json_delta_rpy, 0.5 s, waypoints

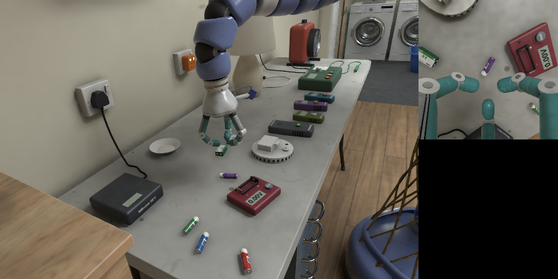R 825 -16 110, -7 5 -100, 46 89 1, 29, tips 0 -22 133, 19 11 133, -19 11 133. Camera 992 627 471, -17 -87 -46, -97 23 -9

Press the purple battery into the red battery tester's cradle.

{"arm": {"position": {"x": 0.1, "y": 0.4, "z": -67.3}, "thumb": {"thumb_x": 0.0, "thumb_y": 0.2, "thumb_z": 0.0}, "index": {"index_x": 0.2, "index_y": -0.4, "index_z": 0.2}, "middle": {"middle_x": -0.2, "middle_y": -0.4, "middle_z": 0.2}}}
